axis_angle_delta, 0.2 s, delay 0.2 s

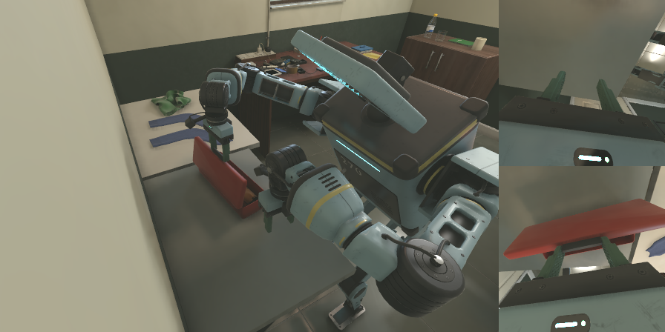R 493 -283 185, 1 -1 -100, 16 -99 1, 70. L 453 36 142, 0 -1 -100, -100 1 0, 60. Base. Camera 730 409 719, -35 -69 -64, -89 46 -1

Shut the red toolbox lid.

right position: -7.4 -1.3 -4.7; rotation: -0.43 0.87 0.25 0.7; gripper: 6.5
left position: 0.0 0.0 0.0
base: 0.0 0.0 0.0
